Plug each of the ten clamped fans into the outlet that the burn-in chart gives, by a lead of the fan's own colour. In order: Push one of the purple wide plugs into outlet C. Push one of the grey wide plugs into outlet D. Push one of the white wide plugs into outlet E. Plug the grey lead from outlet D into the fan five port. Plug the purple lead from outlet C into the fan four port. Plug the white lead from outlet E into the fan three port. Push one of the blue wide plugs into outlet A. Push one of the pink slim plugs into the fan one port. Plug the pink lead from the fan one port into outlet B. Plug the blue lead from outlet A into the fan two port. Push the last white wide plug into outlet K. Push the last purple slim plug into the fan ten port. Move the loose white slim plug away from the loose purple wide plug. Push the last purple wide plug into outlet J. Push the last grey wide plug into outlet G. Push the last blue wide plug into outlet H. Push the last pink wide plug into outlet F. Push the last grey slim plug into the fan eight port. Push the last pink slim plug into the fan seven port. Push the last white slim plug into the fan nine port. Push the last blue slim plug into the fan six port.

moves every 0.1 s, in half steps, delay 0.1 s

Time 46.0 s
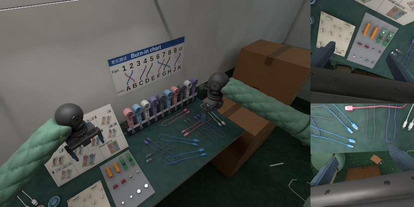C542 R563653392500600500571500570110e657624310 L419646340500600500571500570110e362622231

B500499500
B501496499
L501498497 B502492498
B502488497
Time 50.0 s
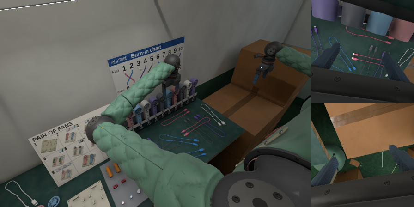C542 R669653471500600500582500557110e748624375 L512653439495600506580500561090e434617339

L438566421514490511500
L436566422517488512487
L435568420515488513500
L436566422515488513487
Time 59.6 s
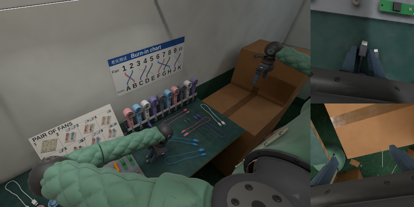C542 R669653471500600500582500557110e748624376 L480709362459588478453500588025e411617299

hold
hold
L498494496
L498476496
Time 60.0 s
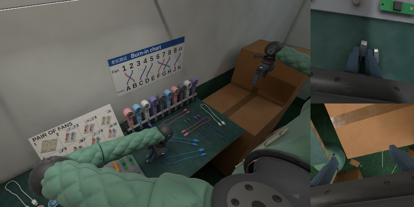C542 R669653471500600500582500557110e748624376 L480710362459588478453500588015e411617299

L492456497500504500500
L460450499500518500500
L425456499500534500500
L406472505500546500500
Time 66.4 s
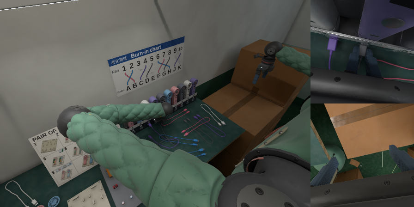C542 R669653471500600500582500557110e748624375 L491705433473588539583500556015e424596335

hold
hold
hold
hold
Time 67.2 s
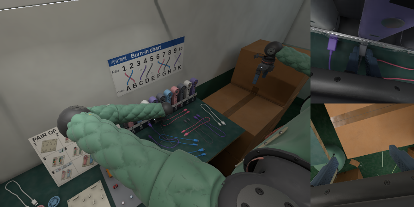C542 R669653471500600500582500557110e748624375 L491705433473588539583500556015e424596335

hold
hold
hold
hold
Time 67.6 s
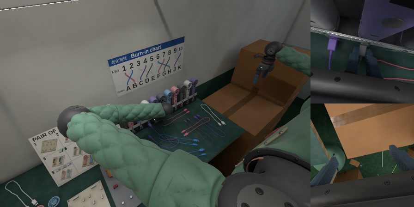C542 R669653471500600500582500557110e748624375 L491705433473588539583500556015e424596335

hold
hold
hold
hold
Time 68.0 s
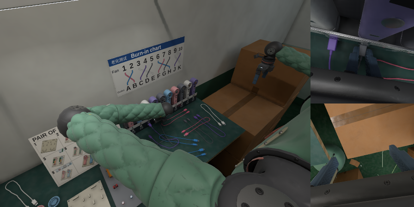C542 R669653471500600500582500557110e748624375 L491705433473588539583500556015e424596335

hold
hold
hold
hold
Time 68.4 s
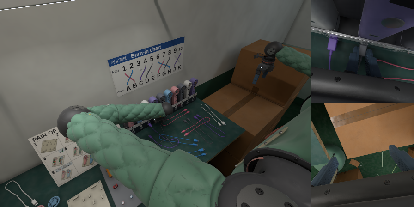C542 R669653471500600500582500557110e748624375 L491705433473588539583500556015e424596335

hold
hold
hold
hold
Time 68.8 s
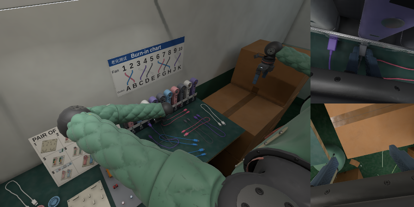C542 R669653471500600500582500557110e748624375 L491705433473588539583500556015e424596335

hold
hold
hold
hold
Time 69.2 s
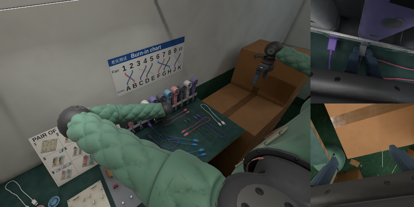C542 R669653471500600500582500557110e748624375 L491705433473588539583500556015e424596335

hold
L502496495499500498510
hold
hold
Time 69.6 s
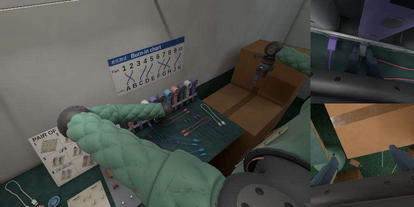C542 R669653471500600500582500557110e748624375 L491705433474588539583500556022e424596335

hold
L500488496
L506470489
L501452469500494500500
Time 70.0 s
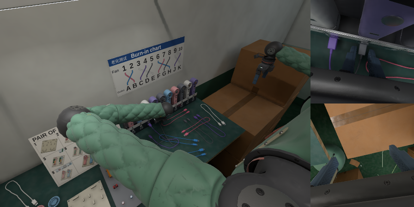C542 R669653471500600500582500557110e748624375 L492703432474588539583500556025e423594335

L486444440500480500500
L467446418497466499500
L453454405497454497500e466482450
L442464397497448497500
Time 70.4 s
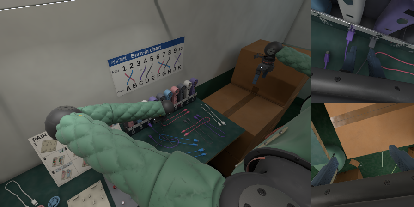C542 R669653471500600500582500557110e748624375 L487692419468589533571500570025e416589325

L436472393497446499500
L433476392498444496500
L429476392498442496500
L424480392498438496500
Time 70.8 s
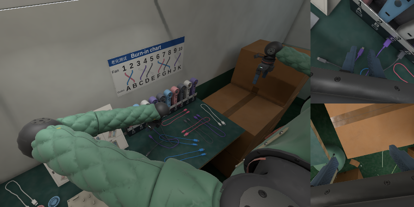C542 R669653471500600500582500557110e748624375 L473686397460590517538499593025e407589306

L422484397499436498500e470498415
L417486399499434498500
L415486405499436498500
L416490411499438498500
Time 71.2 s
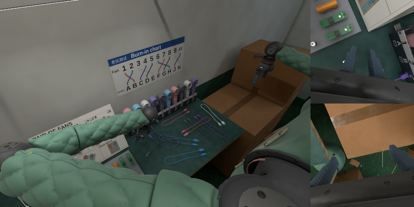C542 R669653471500600500582500557110e748624376 L456683376459591498492499600025e400589285

L412492413499436498500
L414496418499436498500e490498415
L413496419499436498500e493492417
L412496423500436500500
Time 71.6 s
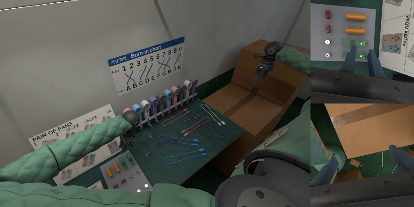C542 R669653471500600500582500557110e748624376 L438682358466592479447500585025e397588263

L411498426500436500500
L415500429502438499500
L411500430502438499500
L413502434500438500500e505494438
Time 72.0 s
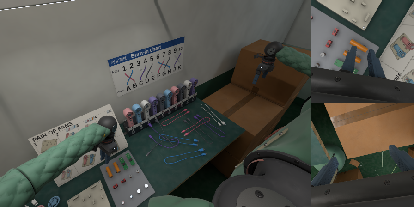C542 R669653471500600500582500557110e748624376 L419682343480592467414500551025e398587244

L408502434500436500500e506492447
L408502438500438500500
L407502441500438500500
L405504440500436500500
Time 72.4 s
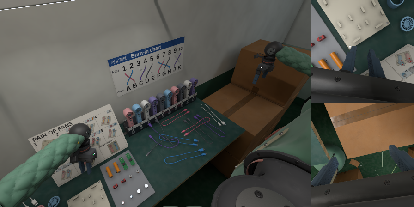C542 R669653471500600500582500557110e748624376 L399682330498592461400500506025e400586231

L404502443500438500500
L396504444498438501500
L396504451498440501500e500498496
L391506457497440499500
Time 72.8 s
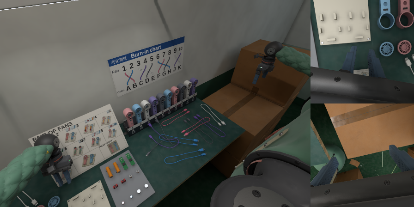C542 R669653471500600500582500557110e748624376 L377684318516592464408500460025e401586225

L388506465497444497500
L387510474495448498500
L386516481494452496500
L394526489496458495500
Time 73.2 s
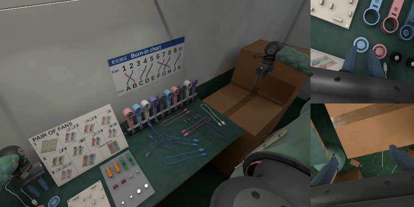C542 R669653471500600500582500557110e748625376 L353686312532590471433500426025e400589232

L406544492496464495500
L433556493497476497500
L471556498498490501500
L497542499
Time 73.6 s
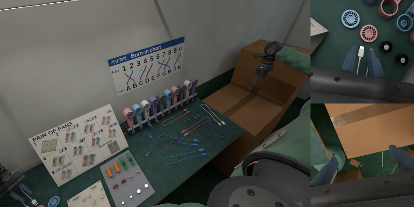C542 R669653471500600500582500557110e747625376 L334696310542588477452500412025e399598246

L504520498
hold
hold
hold
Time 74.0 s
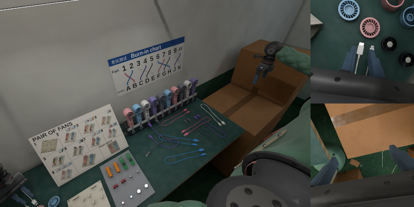C542 R669653471500600500582500557110e748625376 L334700310541588477452500412025e399599247

hold
hold
L504498500
hold
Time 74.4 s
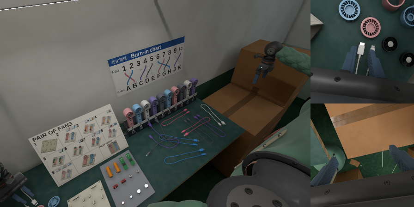C542 R669653471500600500582500557110e748625376 L335701310541588477452500412025e399599247

hold
L502496499
hold
L502498499
L502512499
L502528499e503518531
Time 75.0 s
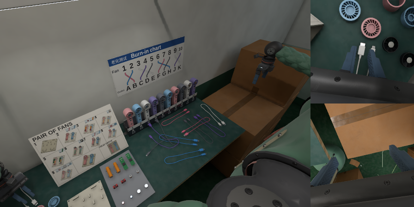C542 R669653471500600500582500557110e748625376 L335701311541588477452500412025e399600248

L504536498e504520533
L502534499
L501522497
L502508499500500500475
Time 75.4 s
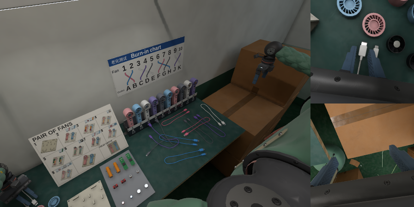C542 R669653471500600500582500557110e748624376 L335709311541588477452500412025e400603251

L501500497
hold
hold
L502494499
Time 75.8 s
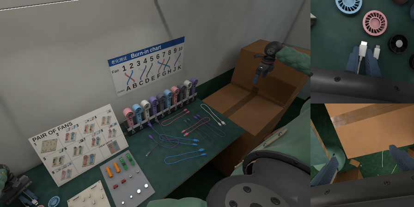C542 R669653471500600500582500557110e748624375 L335710311541588477452500412015e400603252

L500476500501508502500
L496454502502518504500
L491422500503530503500
L488398497503542503500
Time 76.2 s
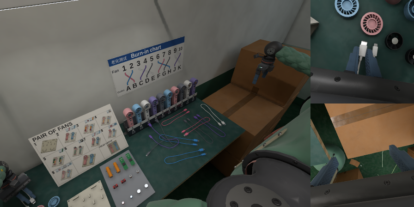C542 R669653471500600500582500557110e748624375 L334701311537589473441500419015e399598248

L481380493501554502500
L478372490498560501500
L474364492497564499500e496442491
R502498499 L474364490497564499500e497444488
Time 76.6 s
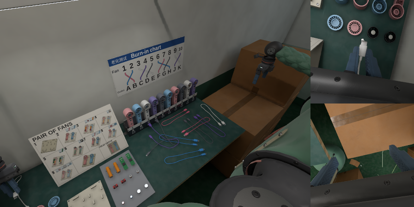C542 R669653471500600500582500557110e748624375 L329674310521590461412500452015e398585241

L474360490497566497500e500448485
L475356487495568498500e502450479
L481358491491570500500e505450478
L486356493489572500500
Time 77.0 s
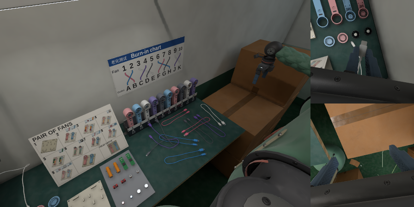C542 R669653471500600500582500557110e748624376 L323644308499588453400500501015e399573234

L493354494484572503500
L501352497478572505500
L513358500475572512500
L527358505471574518500
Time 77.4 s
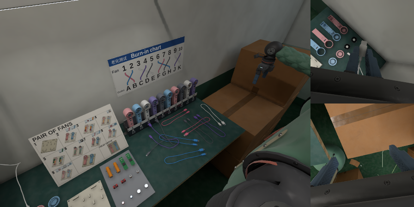C542 R669653471500600500582500557110e748625376 L323613308468580449415499553015e401565224

L549368511473572523500e517476446
L569378521478570523500
L586398529484564523500
L602414537488560521500
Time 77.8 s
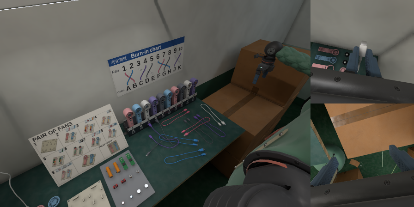C542 R669653471500600500582500557110e748624376 L337587312432563464453500588015e406563209

L612432544492554517500
L621446548495552513500
L626456550500548509500
L628466550501544506500e505494491
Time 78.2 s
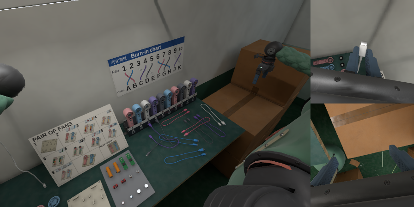C542 R669653471500600500582500557110e747624376 L363575322416554492490500600015e409565202

L631472550501542502500e501486502
L631476552501540497500
L636480557500542491500
L633486556499540487500
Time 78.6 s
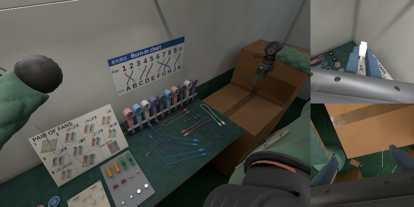C542 R669653471500600500582500557110e747624376 L391569333417554518521500598015e409562202

L638492558494542483500e486464542
L638496556492540477500e486454550
L636498557490540474500
L641504559487540471500
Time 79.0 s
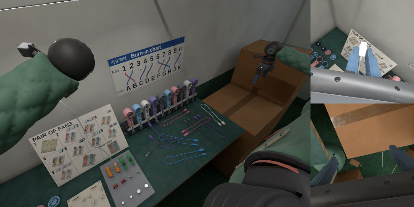C542 R669653471500600500582500557110e747624376 L420568345434565537549501587015e406554212

L643508558481538467500e481442590
L643512554476538467500e486438599
L643516549474538468500e489442606
L647520543473536469500e491446616
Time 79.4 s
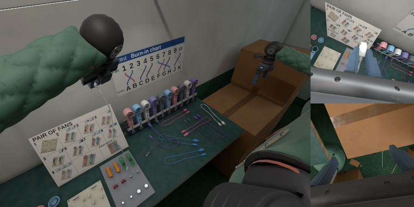C542 R669653472500600500582500557110e747624376 L451570357460583539572501569015e403541232

L644526531469534470500e496452622
L640536522467532471500e500464625
L633556517470526476500e504472630
L619576516476520482500e503490628
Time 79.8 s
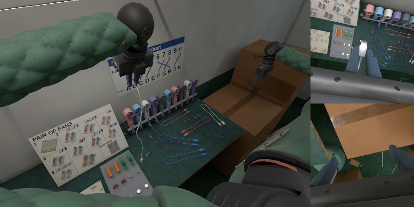C542 R669653471500600500582500557110e748624376 L481579363484595525586501551015e404532257

L605590523486512489500e507504631
L595600534492508493500e510512638
L584604541499506498500e518520641
L582610546504504500500e522530644
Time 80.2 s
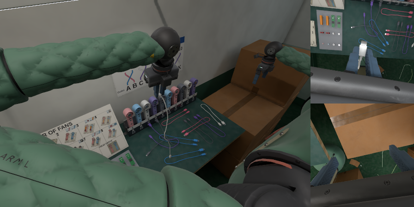C542 R669653471500600500582500557110e748624376 L502600370489597519590501543015e406533285

L575606549507502501500e528540639
L572606551509502500500e536550637
L571610554510500502500e541558638
L567610555510500502500e547564632
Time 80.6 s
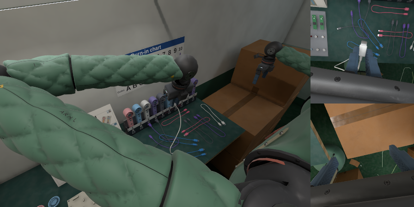C542 R669653471500600500582500557110e748624376 L517623382488596525591501542015e414542313

L561610556511498504500e549568623
L556614560512498503500e555578616
L548612562512498503500
L538616564511496504500
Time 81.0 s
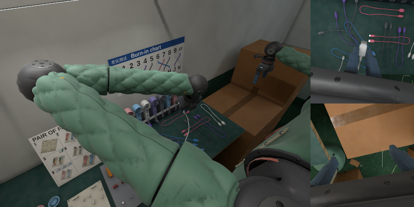C542 R669653472500600500582500557110e748624376 L529647395484593532591501542015e425557337

L521614565510494502500
L505616570510494502500
L481610570508492503500
L460602571508488503500
